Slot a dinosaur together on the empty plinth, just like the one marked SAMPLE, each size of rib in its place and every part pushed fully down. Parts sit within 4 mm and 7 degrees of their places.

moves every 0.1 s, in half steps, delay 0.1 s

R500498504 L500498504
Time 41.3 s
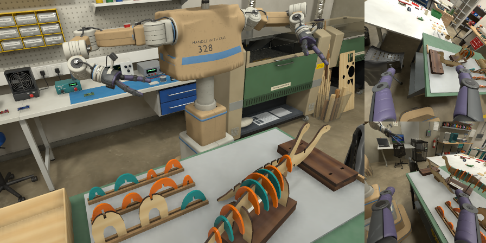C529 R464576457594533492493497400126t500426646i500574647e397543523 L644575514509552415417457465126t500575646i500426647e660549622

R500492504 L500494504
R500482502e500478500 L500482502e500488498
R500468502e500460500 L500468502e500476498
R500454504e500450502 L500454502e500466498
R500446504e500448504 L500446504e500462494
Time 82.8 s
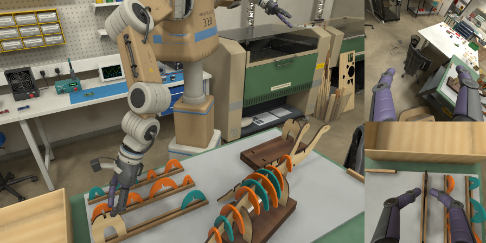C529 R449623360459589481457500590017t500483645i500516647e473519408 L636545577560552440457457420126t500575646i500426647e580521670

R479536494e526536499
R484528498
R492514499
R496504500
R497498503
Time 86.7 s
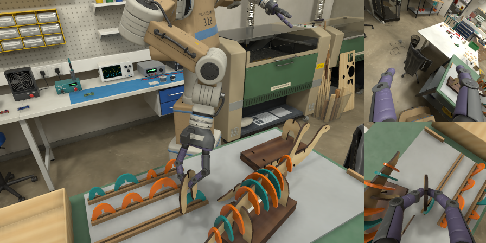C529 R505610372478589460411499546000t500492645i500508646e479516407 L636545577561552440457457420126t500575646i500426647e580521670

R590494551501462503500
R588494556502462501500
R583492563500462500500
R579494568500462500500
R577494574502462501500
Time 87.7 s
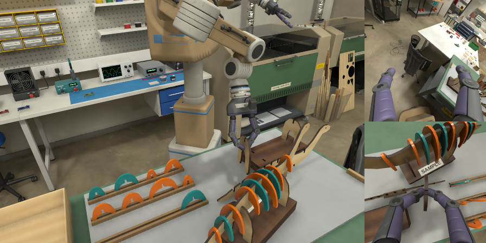C529 R549608411509589455404497474000t500492645i500508646e514515409 L636545578560552440457457420126t500575646i500426647e580521670

R556498589502466501500e595484542
R558502590502470501500e602490553 Le499498497
R556506585499478502500e600494563
R550514578500486500500e586504567
R536526558e561516553
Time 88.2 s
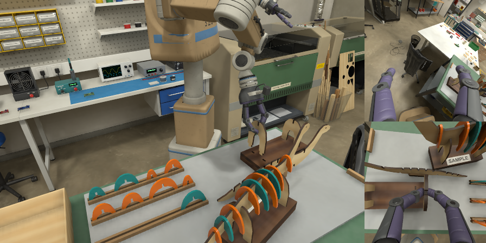C529 R564611432517589457411496455000t500492645i500508646e540513424 L636545578560552440458457420126t500575646i500426647e580521671

R518536530502498501500e529526530
R504538512e510530512
R499528502501498498500
R498518499
hold
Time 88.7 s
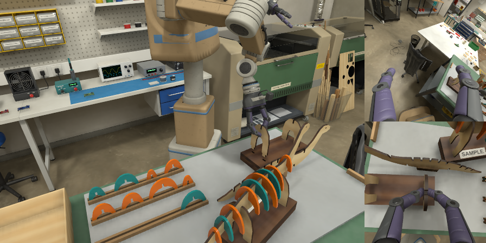C529 R567619436518589458412496453000t500492645i500508646e544519429 L636545578560552440457457420126t500575646i500426647e580521671

hold
hold
hold
R496498499
R494498498
hold
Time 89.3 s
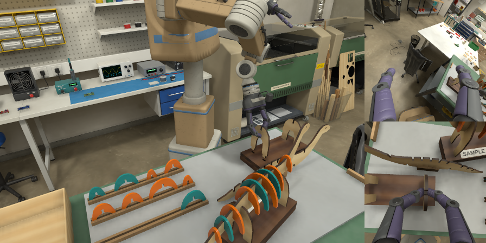C529 R566619436518589458412496453000t500492645i500508646e544519429 L636545578560552440457457420126t500575646i500426647e580521671

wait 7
R496500499
R495504496501500496500
R495508496504500495500
R494508498
R496508499501500498500
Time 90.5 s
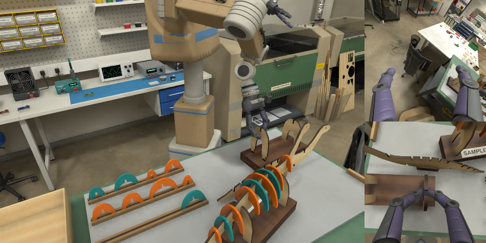C529 R566621435520589459412498453000t500492645i500508646e542520427 L636545578560552440457457420126t500575646i500426647e580521671

R498508499
R498508499
R497508501
R496508500
R496508499
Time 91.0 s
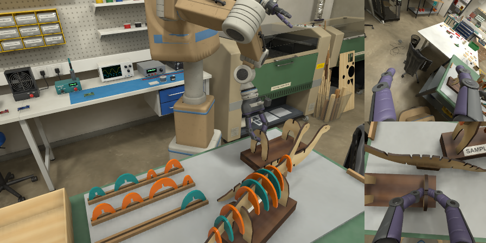C529 R566624436520589459412499453000t500492645i500508646e542523428 L636545578560552440457457420126t500575646i500426647e580521671

R498508499e491516495
R498506499e488520493
R496504499e491512495
hold
hold
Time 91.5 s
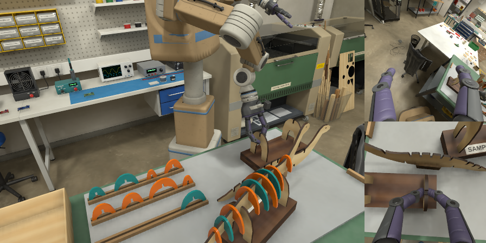C529 R566625435520589459412499453000t500492645i500508646e540526427 L636545578561552440457457420126t500575646i500426647e580521671

hold
Rt500513494i500480490
Rt500501499i500498499
Rt500498500i500502500
Rt500496500i500503500
Rt500494500i500506500
Rt500493500i500507500
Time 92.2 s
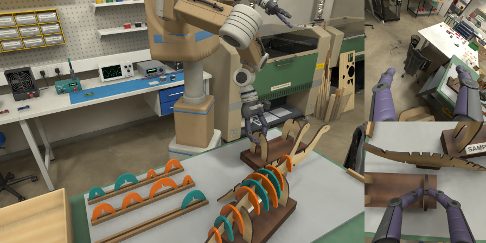C529 R566626435520589459412499453008t500487645i500512646e540526427 L636545578560552440457457420126t500575646i500426647e580521671

R497498501t500496500i500505500
hold
R495490502
R492474510
R487456518
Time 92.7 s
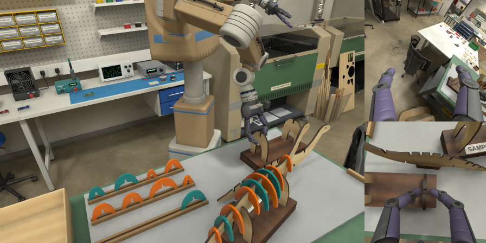C529 R565623436520589460412499453017t500483645i500517646e540525427 L636545578560552440457457420126t500575646i500426647e580521671

R483440522503504499500t500500501e518456509
R484438513507510498500e509444504
R488452493511520498500e484452479
R494472476517528496500e460466459
R496486471519530494500e449480455
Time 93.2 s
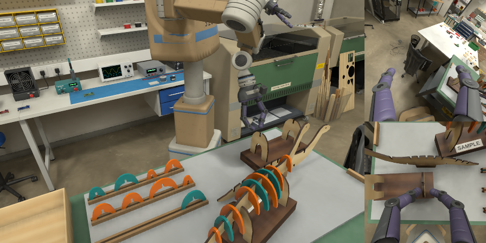C529 R563611437518592465406505465017t500483646i500517646e538514423 L636545578560552440457457420126t500575646i500426647e580521671

R499492470520530493500e440496456
R499494470520532493500e439502458
R498494471520532493500
R498496471520532493500
R500496472520530493500
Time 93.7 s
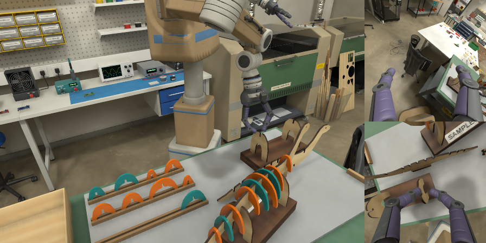C529 R563610430515596477401515496017t500483646i500517646e523513413 L636545578560552440457457420126t500575646i500426647e580521671

R500496472520530493500
R500496472520532493500
R497498473520532493500
R498498471520532493500
R498496471520532493500
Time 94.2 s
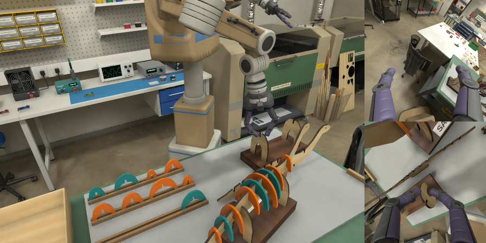C529 R563610422517598492407519531017t500483646i500517646e510513408 L636545578560552440457457420126t500575646i500426647e580521671

R497496473520530493500
R497496473520530493500
R498496471520530493500
R498498471520532493500
R499500474520532493500
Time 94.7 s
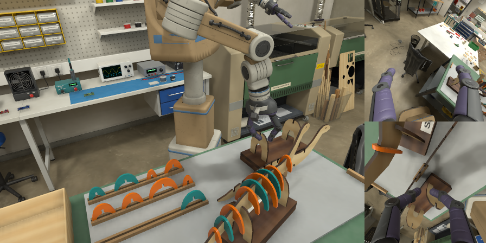C529 R563610414523597504421516560017t500483646i500517646e501515406 L636545578560552440457457420126t500575646i500426647e580521671

R501502475520532493500
R502506477520532493500
R504512482520530493500
R506516485518530492500
R507520488518530492500
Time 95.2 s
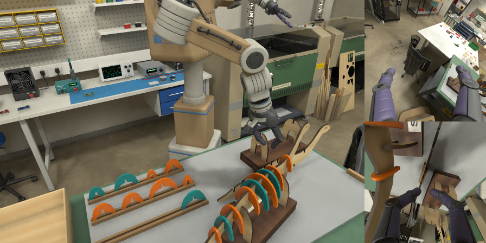C529 R565613410531594513441508580017t500483646i500517646e497518406 L636545577560552440457457420126t500575646i500426647e580521670

R508526495518530492500
R513536500515526493500
R515538506512518496500
R512532507505510498500
R509520505
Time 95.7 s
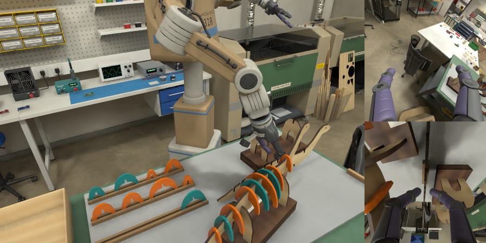C529 R569623409538591518458499591017t500483646i500517646e499524407 L636545577560552440457457420126t500575646i500426647e580521670

R502506505
hold
R497498501
hold
hold
hold
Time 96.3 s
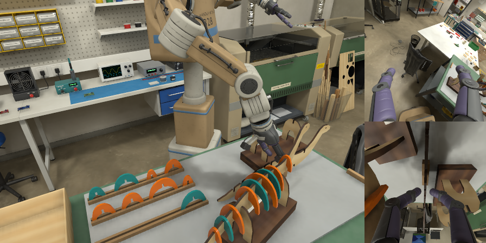C529 R570624410538591518458500591017t500483646i500517646e500524407 L636545577561552440457457420126t500575646i500426647e580521670

hold
R499496502
hold
R499496502
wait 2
R505514504e518504504
R511530506
R514540508
R514540508
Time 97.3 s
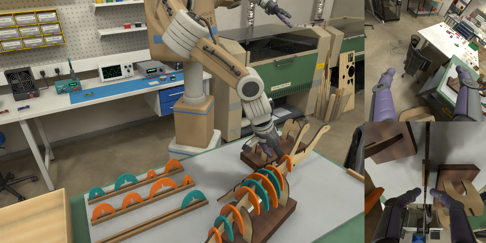C529 R571628410538591518458500591017t500483646i500517646e505527409 L636545578561552440457457420126t500575646i500426647e580521670

R510530508
R506516507
R501506503
hold
hold
